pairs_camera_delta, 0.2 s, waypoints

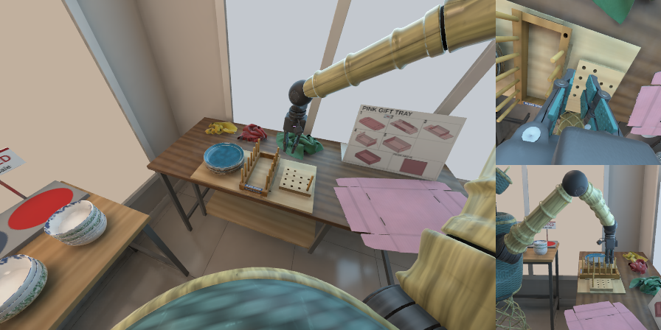R 188 -83 738, 0 73 69, 94 24 -25, 22. Base. Head -11 43. Camera 610, 0 -73 -68

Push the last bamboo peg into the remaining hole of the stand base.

position x=+25 y=+30 z=-29 rotation rx=-0.2 ry=+0.4 rz=-0.4 | base forward=+0 left=+0 turn_left=+0.0
